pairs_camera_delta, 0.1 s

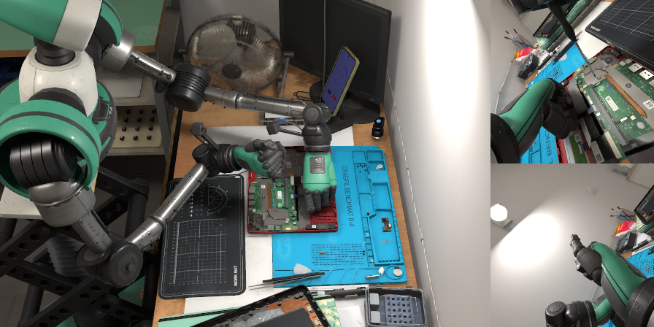R 99 -58 1547, 86 -50 -9, 24 55 -80, 0, tips 54 100 77, 23 46 56, 5 45 53, -12 42 46, -29 41 43. L 157 99 1698, 5 72 69, 3 -69 72, 1, tips 18 -35 106, 18 -59 108, 7 -44 74, -10 -40 65, -21 -39 59. Base. Camera 1246, -6 -73 -68

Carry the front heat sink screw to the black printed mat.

R: position x=+6 y=+10 z=-9 rotation rx=+1.3 ry=+12.3 rz=+12.2 thumb thumb_x=+1 thumb_y=+0 thumb_z=+0 index index_x=-1 index_y=+2 index_z=-1 middle middle_x=+0 middle_y=+2 middle_z=-1 ring ring_x=+0 ring_y=+2 ring_z=-1 little little_x=+0 little_y=+1 little_z=+0 | L: position x=+0 y=+4 z=+5 rotation rx=+0.4 ry=-0.2 rz=+0.1 grip=+2 thumb thumb_x=+0 thumb_y=+0 thumb_z=+0 index index_x=-1 index_y=-4 index_z=+4 middle middle_x=+0 middle_y=+0 middle_z=+1 ring ring_x=+0 ring_y=+0 ring_z=+0 little little_x=+1 little_y=+1 little_z=-1 | base forward=+0 left=+0 turn_left=+0.0
